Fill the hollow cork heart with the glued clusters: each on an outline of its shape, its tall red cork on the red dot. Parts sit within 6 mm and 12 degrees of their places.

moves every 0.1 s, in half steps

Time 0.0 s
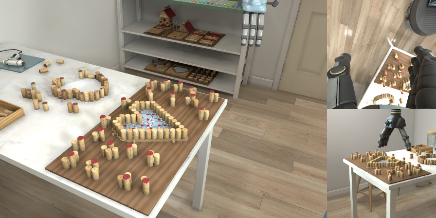C533 R597605572500600500490500400152t500408676i530590678m500590678r470590678e642445517

hold
Ri500503499r500503499
Ri500513494r500513494
Ri500520490r500520490
Ri500527483r500527483
Ri500521485r500521485
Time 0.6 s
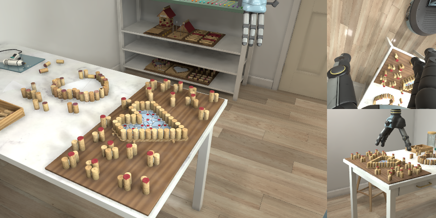C533 R597605572500600500490500400152t500407676i530615665m500590678r470615665e642445517

Ri500513490r500513490
Ri500507494r500507494
hold
hold
R500502500t500504500m500497500
R500504500t500507500m500493500
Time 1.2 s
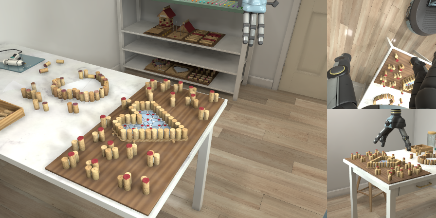C533 R597605572500600500490500400152t500408676i530625657m500589678r470625657e642445517

R500504500t500510500m500490500
Rt500510499m500490499
Rt500509499m500490499
Rt500508500m500490500
Rt500507500m500490500
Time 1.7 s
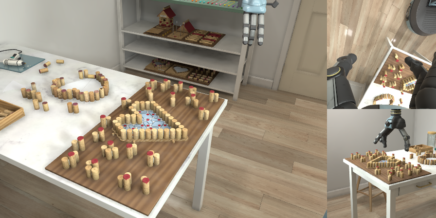C533 R597606572500600500490500400124t500424676i530625657m500571678r470625657e642445517

Rt500506500m500490500
Rt500507500m500489500
Rt500507500m500489500
Rt500508499m500489500
Rt500509499m500489500
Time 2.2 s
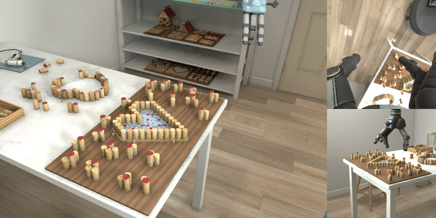C533 R597606572500600500490500400097t500434676i530625657m500554678r470625657e642445517

Rt500509500m500489500
Rt500509500m500488500e501500498
Rt500509500m500488500e502502497
R501498498t500509500m500488500e503504495
Rt500509500m500489500e505504493
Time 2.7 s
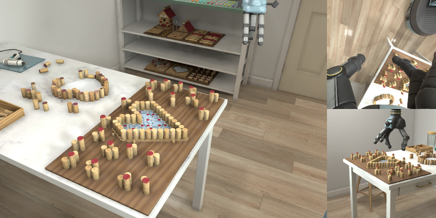C533 R597606572500600500490500400070t500445676i530625657m500538678r470625657e642446516

Rt500510500m500489500e505506493
R498498499t500511500m500495500e505506493
Rt500512500m500495500e506506492
Rt500512500m500496500e506508492
Rt500512500e507510490
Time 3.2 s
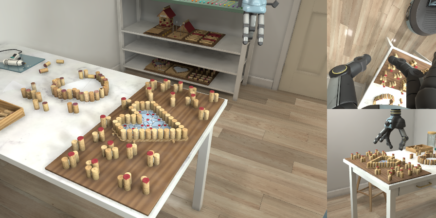C533 R597606572500600500490500400041t500462676i530625657m500527678r470625657e644448514

Rt500512500e506510487
Rt500505499i500498502m500490498r500498502e506512487
Rt500501500i500500501m500499500r500500501e508512489
Rt500502500e508512489
Rt500503500m500504501e506514487
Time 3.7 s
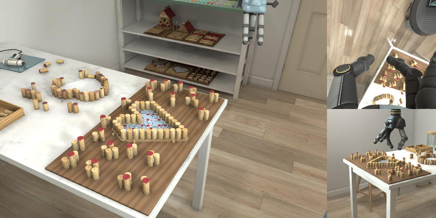C533 R597606572500600500490500400030t500470676i530624658m500524678r470624658e645451511

Re508514486
Ri500501499r500501499e508514486
Re508514486
Re506514485
Ri500502498r500502498e506516485
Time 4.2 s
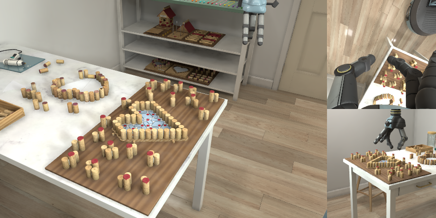C533 R597606572500600500490500400029t500472676i530623658m500525678r470623658e647454507

Re506516485
Re508516486
Re508518486
Re506518485
Re506518485
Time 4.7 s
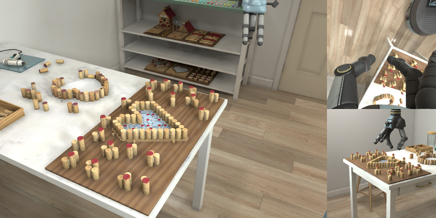C533 R597606572500600500490500400029t500472676i530623659m500525678r470623659e649459503

Re506518485
Re504518483
Re504520483
Re506520485
Re505518486
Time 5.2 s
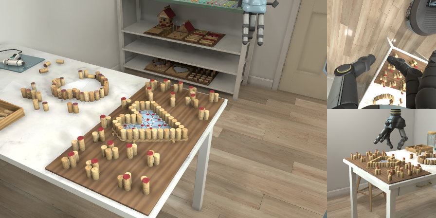C533 R597606572500600500490500400029t500472676i530623659m500525678r470623659e650464499

Re503516490
Re501512491
Re502510494
R501502498e502510494
Re501510496
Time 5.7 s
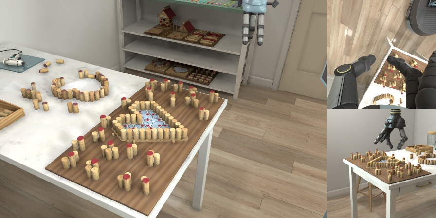C533 R597606572500600500490500400029t500472676i530623659m500525678r470623659e651467496

R500502500
hold
hold
hold
hold
R494502491500504500500
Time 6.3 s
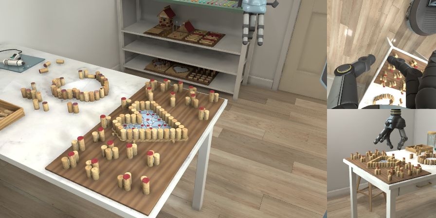C533 R597606572500600500490500401029t500472676i530623659m500525678r470623659e651468496

R483504478500512500500
R463508452500526500500
R443516425500540500500
R428524405500550500500
R422528395500554500500
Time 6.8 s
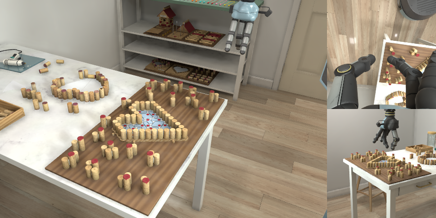C533 R583610554500600500457500410029t500472676i530623659m500525678r470623659e639461492

R421530394497556500500
R421530394497558500500
R423530398499556502500
R426528401499552502500e416486470
R431526407500550500500e419492469
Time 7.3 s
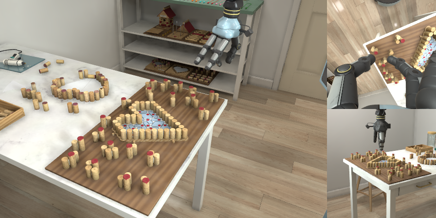C533 R563619526499600500418499443029t500472676i530623659m500525678r470623659e615454484

R435526412500546500500e419494469
R435524415499544502500e418496466
R439524417497544500500
R439524420497544500500
R439524420499544502500
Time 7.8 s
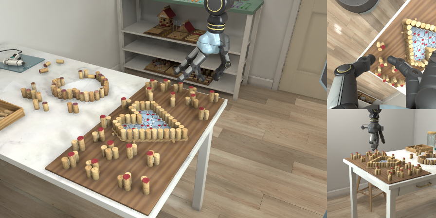C533 R545625503499600500401499483029t500472676i530623659m500525678r470623659e592453474

R439522420500542500500
R439522420500540500500e424506455
R441522421500542500500e426508455
R442524422500542500500
R441522421502542501500
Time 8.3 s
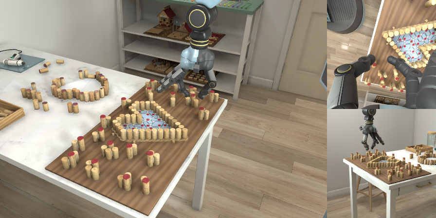C533 R529632482499600501403499523029t500472676i530623659m500525678r470623659e571455461

R440524418499542502500
R439524417499542502500
R438524419500544500500
R436524415502544501500
R437524413502544501500
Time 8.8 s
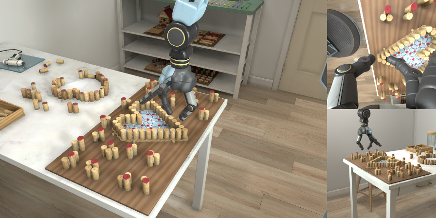C533 R512638459499600501421498561029t500472676i530623659m500525678r470623659e551460442

R435524415500546500500
R435526412499548502500
R432526410499548502500e449530417
R433526408500548500500e452532409
R431526407502548501500
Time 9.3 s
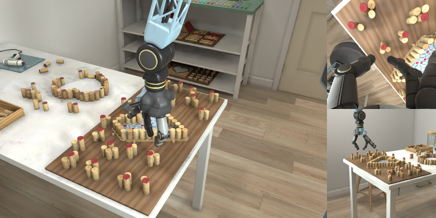C533 R496645438500600502452498588029t500472676i530623659m500525678r470623659e535468418

R428528405502550501500
R428528405502550501500
R433530408500548500500
R442530422499540502500
R463528452500526503500
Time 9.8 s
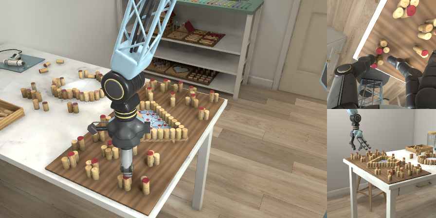C533 R477653412501600502498498600029t500472676i530623659m500525678r470623659e525480390

R482522477502512501500
R493514493
R500506500499502502500
hold
hold
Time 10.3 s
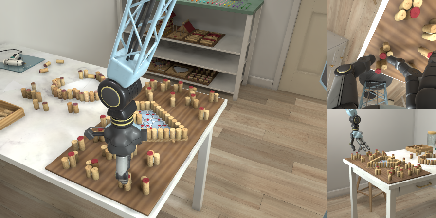C533 R475656411500600502502498600029t500472676i530623659m500525678r470623659e524484387

R500500500500498500500
hold
R500504503
R502510504
R501516506
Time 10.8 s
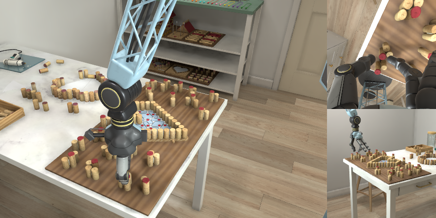C533 R475658411500600503501497600029t500472676i530623659m500525678r470623659e523485388

R501520506
R500520503t500502500i500502498m500497500r500502498
R499512502t500504500m500495500
R499504502t500504500m500495500
Rt500504500m500495500
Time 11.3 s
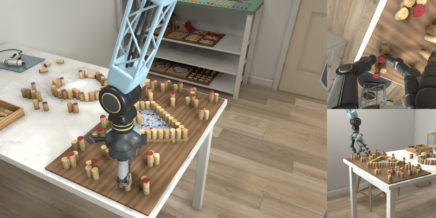C533 R475661412500600502501498600021t500476676i530622660m500520678r470622660e521488389

Rt500504500m500496500
Rt500504500
Rt500501500m500497499
R500494500t500503499i500500499m500492497r500500499
R500478500t500504498i500495504m500490496r500495504
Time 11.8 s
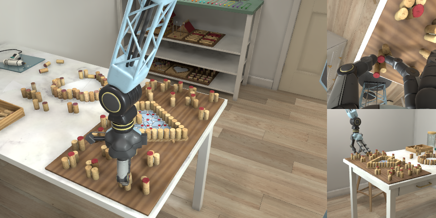C533 R475660412500600502501497600017t500477676i530619662m500518678r470619662e522487389

R503456502500498500500i500492506r500492506
R504430508500494500500t500506498i500493505r500493505
R508422520500480500500i500496503r500496503
R516438543500460500500m500492498
R524464566501440498500i500501499r500501499
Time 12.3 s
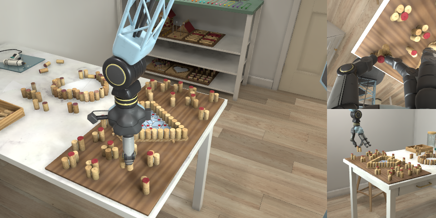C533 R478644418499600503479497598017t500477676i530608670m500518678r470608670e529474393

R526484580501428498500
R530496582500424497500
R531500584498422499500
R530500585500422500500
R532500586500422500500
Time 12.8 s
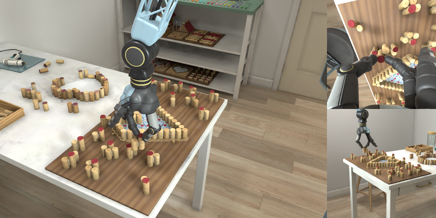C533 R486643441498600502419497558017t500477676i530603673m500518678r470603673e535470420

R530500585500422500500
R529500587498422499500
R530500585498422499500
R531500584500422500500
R531500584500422500500
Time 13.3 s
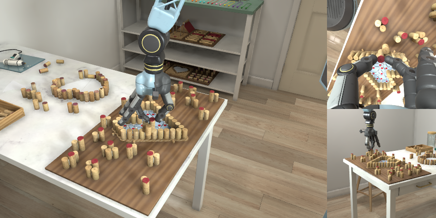C533 R494643464498600500401498487017t500477676i530603673m500518678r470603673e545470448

R532500586500422500500
R532500586500422500500
R530500585500422500500
R528500581500424500500
R527502576500430500500e566526584
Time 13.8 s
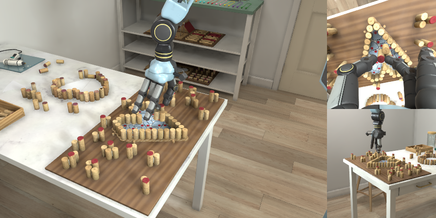C533 R502643487499600498435498424017t500477676i530603673m500518678r470603673e561475474

R524506563499444502500
R515518540499464502500
R506526519502482501500
R499526504
R500518497
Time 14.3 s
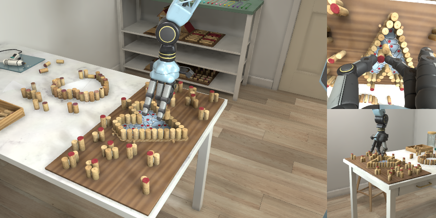C533 R505648494499600498456497410017t500477676i530603673m500518678r470603673e568481485

R501508498500500500500
hold
R500500500
hold
R500500500501498498500
R498502499502494497500
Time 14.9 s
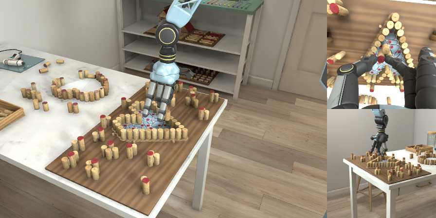C533 R505649494499600498456498410017t500477676i530603673m500518678r470603673e567482485

R498504496502492494500
R498504496502492494500
R500506497502494497500
R501510498
R501516498
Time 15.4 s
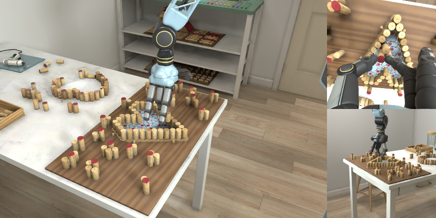C533 R505651494503600500461501408017t500477676i530603673m500518678r470603673e564484483

R502524501
R503528502
R503528502
R503526502t500504499i500503498m500495498r500503498
R503522500t500501500i500501500m500499500r500501500
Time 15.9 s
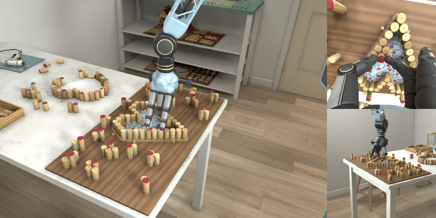C533 R506658494503600500461501408017t500477676i530603673m500518678r470603673e562489485

R500514500t500499500m500501500
hold
R500502500t500499500i500499500m500501500r500499500
Rt500498500i500501500r500501500
Rt500495500i500503498m500505500r500503498
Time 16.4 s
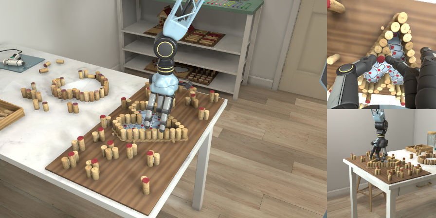C533 R506660494503600500461501408021t500475676i530604673m500520678r470604673e561490485

Rt500494500i500511493m500506500r500511493
Rt500496500i500513491r500513491
Rt500499500i500512491r500512491
R500492500t500501500
R500476500i500505496r500505496
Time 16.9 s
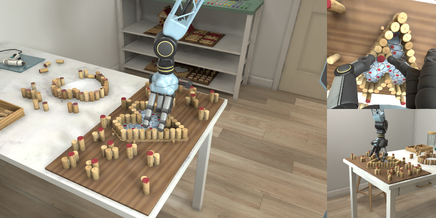C533 R506659494503600500461501408031t500471676i530616665m500525678r470616665e561490485

R495464494500502500500i500505496r500505496
R482464480500506500500i500505496r500505496
R464472457498514499500i500505495r500505495
R443486432498526499500i500505495r500505495
R427496413499532502500
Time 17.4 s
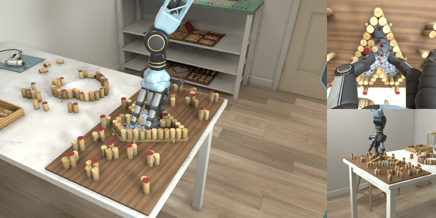C533 R496652483502600499448500414030t500472676i530620661m500525678r470620661e558485478

R418500405500534503500i500503497r500503497
R416498404500536503500
R419500403500536500500i500503497r500503497
R419500403499536502500i500506494r500506494
R416500404500534503500
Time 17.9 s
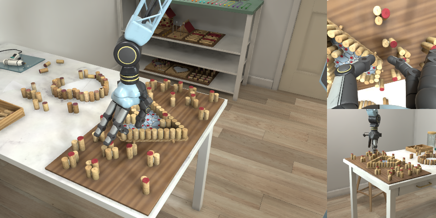C533 R474652457500600498422499437030t500472676i530618663m500525678r470618663e540486458

R416498404500534503500
R418500402500536503500
R421500407500534503500e455520426
R427500413500532503500
R439500430500526503500
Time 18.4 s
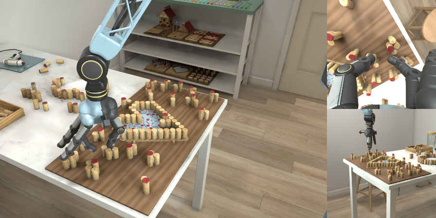C533 R452652432499600499406498465030t500472676i530619662m500526678r470619662e526491436

R462506453499516502500
R482510477499508502500i500503497r500503497
R495512494
R500510500i500506495r500503497
R502506501r500503497
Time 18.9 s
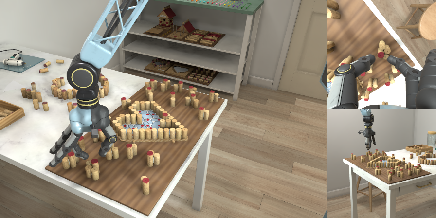C533 R448654428498600499405498470030t500472676i530620661m500526678r470617664e523495431

Ri500508493
Ri500503497r500505496
R500500500r500506495
R499504502r500506495
R500514503r500505496
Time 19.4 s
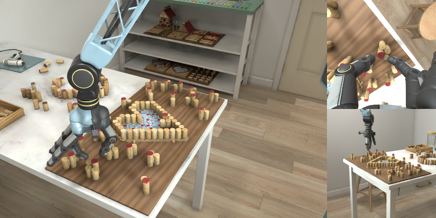C533 R448655428498600499405498470030t500472676i530624657m500526678r470619662e522495431

R500524503r500505496
R500528500r500504496
R500524500t500503500m500496500
R502516501t500505500m500494500
R502508501t500505500m500494500
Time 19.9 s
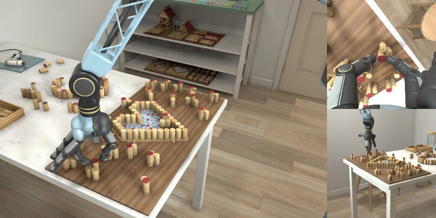C533 R449661428498600499405498470023t500475676i530625657m500521679r470620661e521500431

R500502500t500505500m500495500
Rt500505500
Rt500502499i500499501m500495498
Rt500504498i500493506m500490496r500500499
R500494500t500504498r500495504
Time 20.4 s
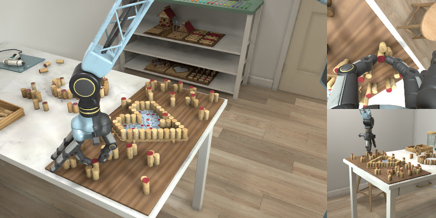C533 R449661428498600499405498470017t500477676i530621660m500518678r470617663e520500431

R500478500t500506498i500492506m500490497r500493505
R503454502500502500500i500492506m500491497r500495504
R509430509501506498500i500492506r500497502
R519422526501518498500i500492505
R539438552500538500500i500492505
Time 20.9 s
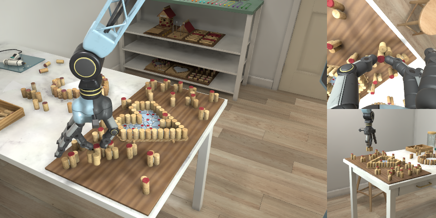C533 R452646432498600500402498480017t500477676i530609669m500518678r470607671e525489431

R558460578500554500500i500492505r500501499
R572482593500564500500i500492505
R575496598500570500500i500492504
R577502602500572497500
R577500602500572497500
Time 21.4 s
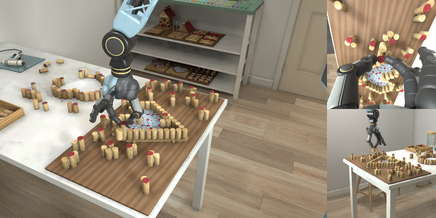C533 R471643458498600501409498542017t500477676i530598675m500518678r470603673e534478437

R577500602500572500500i500497501
R577500602502572501500
R577500602501572498500
R574498599501568498500
R570500592500564500500
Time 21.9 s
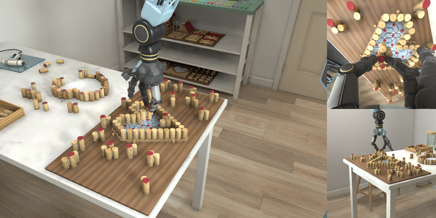C533 R492643485499600503455497589017t500477676i530595676m500518678r470603673e540475446

R557500575500552500500
R536504546501532498500
R518506523501516498500
R505508506
R502508501
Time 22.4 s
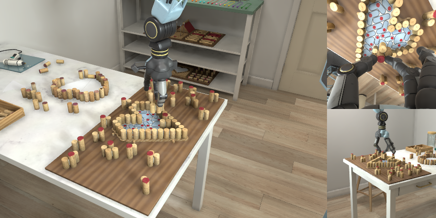C533 R499644495500600502477498597017t500477676i530595676m500518678r470603673e542476451

R498504499
R498500499502500501500
hold
hold
R499506502496500499500
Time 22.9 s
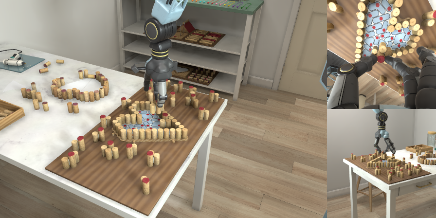C533 R499644494500600503477497597017t500477676i530595676m500518678r470603673e542476451

R500512503493500500500
R502518504
R502522501
R500526497
R500526500
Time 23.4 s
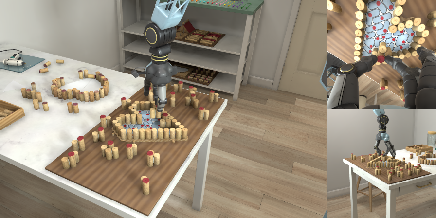C533 R499650495500600500477500597017t500477676i530595676m500518678r470603673e542480455

R503528500
R506530499500502500500
R506530499
R504528501t500505498m500494498r500504498
R503522500t500502499m500498499r500501499
